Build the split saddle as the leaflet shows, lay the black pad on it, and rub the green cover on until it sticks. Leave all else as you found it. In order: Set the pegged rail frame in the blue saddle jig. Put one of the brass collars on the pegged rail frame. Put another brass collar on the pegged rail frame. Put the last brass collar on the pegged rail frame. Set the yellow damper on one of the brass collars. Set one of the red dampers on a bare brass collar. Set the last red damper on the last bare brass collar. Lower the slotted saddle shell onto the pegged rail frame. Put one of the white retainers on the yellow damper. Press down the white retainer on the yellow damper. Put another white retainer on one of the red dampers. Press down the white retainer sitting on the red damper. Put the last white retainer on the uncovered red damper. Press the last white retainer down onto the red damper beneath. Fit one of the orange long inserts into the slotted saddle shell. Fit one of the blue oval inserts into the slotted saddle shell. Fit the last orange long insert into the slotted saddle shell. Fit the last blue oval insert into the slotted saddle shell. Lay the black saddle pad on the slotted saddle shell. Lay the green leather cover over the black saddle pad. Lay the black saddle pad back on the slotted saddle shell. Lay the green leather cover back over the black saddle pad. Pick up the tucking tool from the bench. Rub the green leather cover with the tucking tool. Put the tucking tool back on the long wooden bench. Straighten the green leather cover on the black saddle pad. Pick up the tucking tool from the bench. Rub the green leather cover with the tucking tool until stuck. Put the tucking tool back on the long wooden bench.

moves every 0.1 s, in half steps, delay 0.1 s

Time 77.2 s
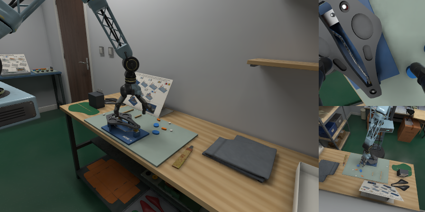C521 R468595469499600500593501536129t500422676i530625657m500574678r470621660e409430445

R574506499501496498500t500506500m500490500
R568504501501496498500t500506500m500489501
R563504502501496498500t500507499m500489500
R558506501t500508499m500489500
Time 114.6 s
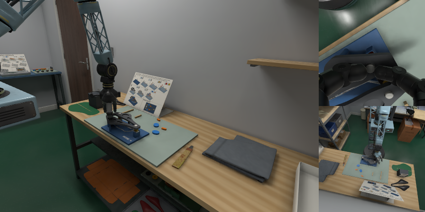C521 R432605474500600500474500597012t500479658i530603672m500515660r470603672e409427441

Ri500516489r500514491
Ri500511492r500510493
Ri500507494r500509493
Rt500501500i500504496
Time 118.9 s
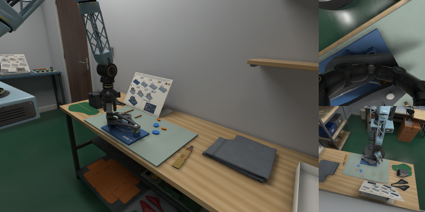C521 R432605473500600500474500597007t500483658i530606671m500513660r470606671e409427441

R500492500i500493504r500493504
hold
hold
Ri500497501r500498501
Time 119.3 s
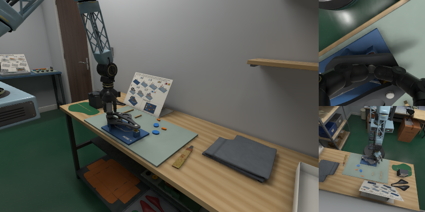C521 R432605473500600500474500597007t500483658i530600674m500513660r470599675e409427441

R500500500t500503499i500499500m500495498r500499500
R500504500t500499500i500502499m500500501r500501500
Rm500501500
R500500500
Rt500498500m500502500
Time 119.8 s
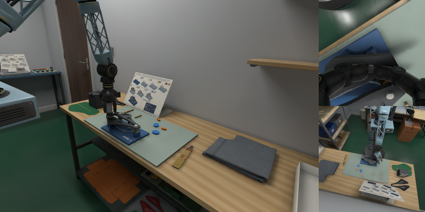C521 R432605473500600500474500597009t500482658i530601674m500514661r470600675e409427441

Rt500498500m500503500
Rt500494500i500503498m500506500r500503498
R500496500t500493500i500513492m500508500r500511493
R500480500t500495499i500516489r500517488
R504458500500502500500i500516489r500518487e475472479
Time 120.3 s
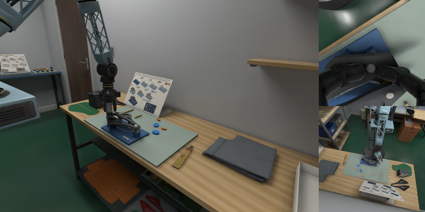C521 R432604473500600500474500597022t500476658i530612667m500521661r470609669e408426440

R516434505500512500500i500511491r500514490e465460469
R526418514500524500500i500507494m500500499r500509493e465456461
R547418523500532500500i500503497
R564426529499534502500i500503497
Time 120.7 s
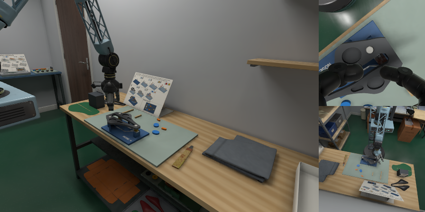C521 R438588476500600501489499599024t500475657i530620661m500522660r470624658e401417432

R579442536497534501500i500503497r500501499
R587456539498534499500i500503497
R592472542500534500500i500503497
R596484542500534500500i500503497
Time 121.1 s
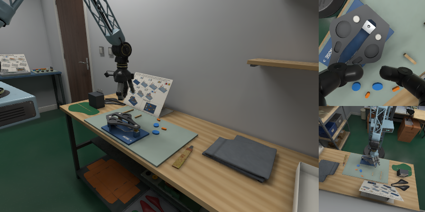C521 R456577484500600500515500599024t500475657i530618663m500522660r470624657e403419433

R600498544500534500500i500503497
R597508545501534498500
R594520543501532498500i500505496
R592532542501532498500
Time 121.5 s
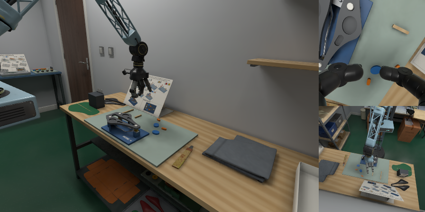C521 R477578493499600500539500592024t500475657i530616664m500522660r470625657e412429441

R589546540501534498500i500506495
R583556536501534498500i500505496
R575568531501534498500i500504496
R566578530501534498500i500503497
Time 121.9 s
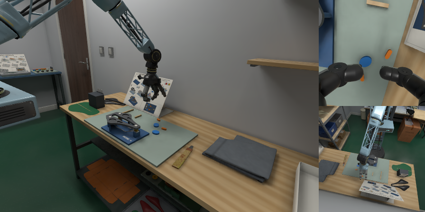C521 R495590501499600499562501579024t500475657i530622659m500522660r470625657e423446451

R555588525501534498500
R542594520502534497500e529588540
R529596511502530497500e521580534
R516590508502526497500
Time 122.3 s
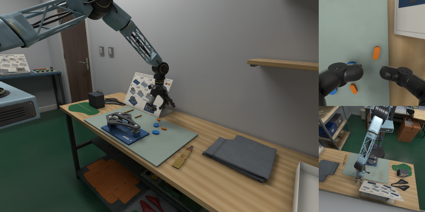C521 R505609505499600499579501561024t500475657i530624657m500522660r470625657e430465459

R510572504501516498500
R502552501501506498500
R500526500
R498510499
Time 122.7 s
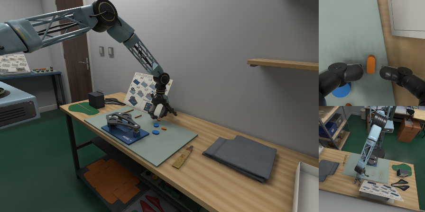C521 R506621506500600499583501555024t500475657i530624657m500522660r470625657e433474462

hold
hold
R498506499t500502500m500499500
R498512499t500505500m500495500
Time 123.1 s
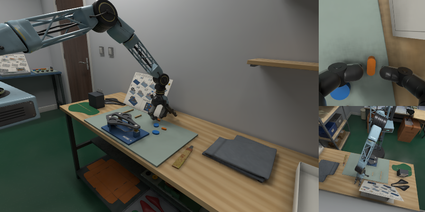C521 R506622506500600500583500555024t500475657i530624657m500522660r470625657e433474462

hold
Rt500504500m500495500
Rt500503500m500495500
R501500498t500503500m500495500
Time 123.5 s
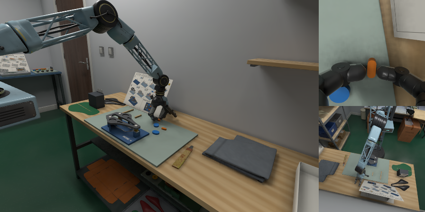C521 R506623506500600500583500555013t500480658i530624657m500516660r470625657e433475462

Rt500503500m500495500
Rt500504500m500495500
Rt500504500m500495500
Rt500500499m500498498r500499501
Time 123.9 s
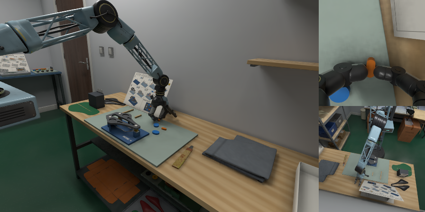C521 R506623506500600500583500555007t500482658i530624657m500512661r470625657e433475462

Rt500502498i500494505m500495497r500494505
Ri500493506r500493506
Rt500503498i500492506m500495498r500492506
R500498500i500492506r500492506
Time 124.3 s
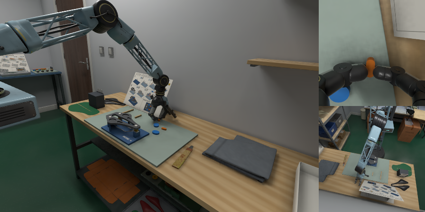C521 R506623506500600500583500555007t500482658i530618663m500512660r470618663e433475462

R498486499i500492506r500492506
R493472496i500492505r500492505
R476460482i500492505r500492505
R456456465i500492505r500493504
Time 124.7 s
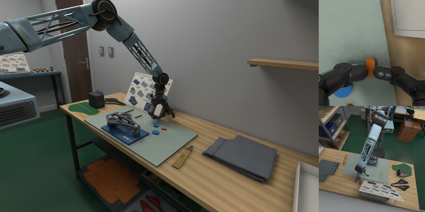C521 R504618504500600500583500555007t500482658i530608669m500512660r470608670e431469461

R437454450i500492504r500493504
R426454441
R419456437499498502500
R418458436
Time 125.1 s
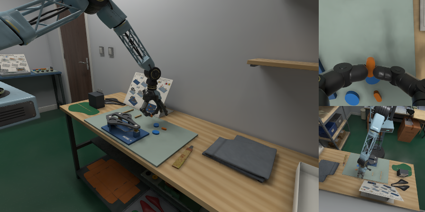C521 R489608492501600501583499556007t500482658i530600673m500512660r470601673e423451455

R417460433
R417464433e453430470
R419468437499498502500
R425474443
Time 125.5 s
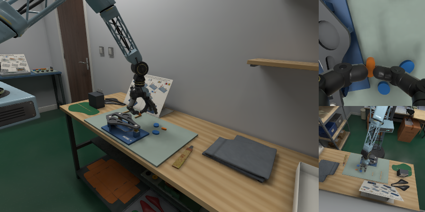C521 R471601478501600501583499556007t500482658i530600673m500512660r470601673e414435447

R440486453
R456496465
R476502482
R491502492
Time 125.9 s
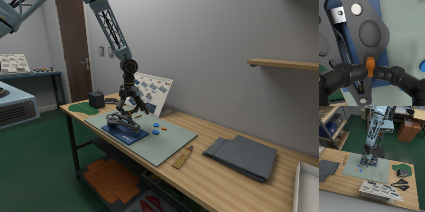C521 R461599471500600501582499557007t500482658i530600673m500512660r470601673e410429443

hold
hold
R503508499
R506516499
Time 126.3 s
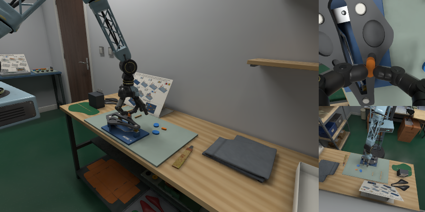C521 R461600470500600500582500557007t500482658i530600673m500512660r470601673e411430443

R503520499
R501516498
R500512500
R500510500
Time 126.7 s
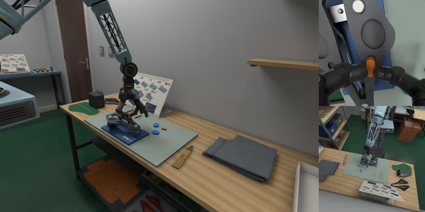C521 R461603470500600500582500557007t500482658i530600673m500512660r470601673e413432444

R500510500
R500510500
R500508500
hold
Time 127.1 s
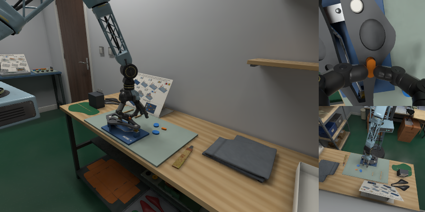C521 R462605470500600500582500557007t500482657i530600673m500512661r470601673e414433445

hold
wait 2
R499500502
hold
hold
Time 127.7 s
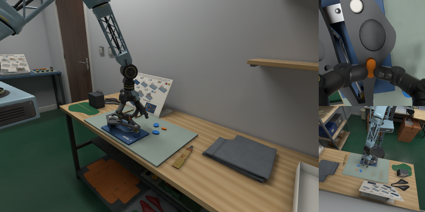C521 R461605471500600500582500557007t500482657i530600673m500512660r470601673e414433445

R500502500
hold
hold
hold
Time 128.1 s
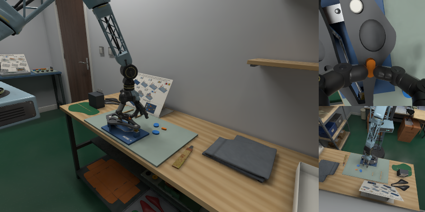C521 R461605471500600500582500557007t500482657i530600673m500512660r470601673e414434445

R502498501
R501498503t500503500m500494497r500499500
hold
hold
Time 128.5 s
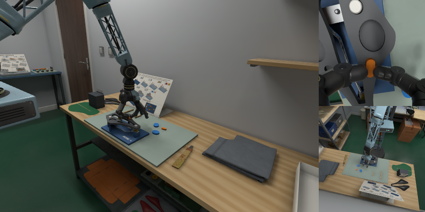C521 R462605471500600500582500557007t500482658i530600673m500512660r470600674e414433445

R500502500
hold
hold
R500500500t500502499m500496498
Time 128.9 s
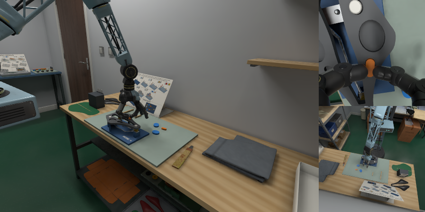C521 R461605471500600500582500557006t500482659i530600673m500511660r470600673e414434445

R500498500t500501499m500499499
Rt500499500m500501500
hold
Rt500498500m500502500
R502496501t500496500i500511494m500506500r500511494
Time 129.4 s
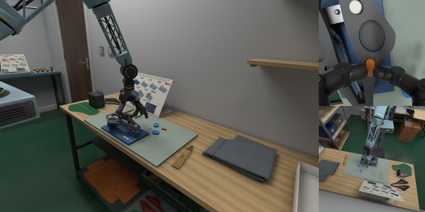C521 R462605471500600500582500557008t500481659i530600673m500512660r470600673e414433445

R508482503500502500500t500494499i500515491m500509500r500515491
R522470507500506500500t500491500i500515490m500511500r500516490
R550474518500516500500t500490500i500512491m500511500r500513491
R581488530500528500500t500489500i500509494m500511500r500510492
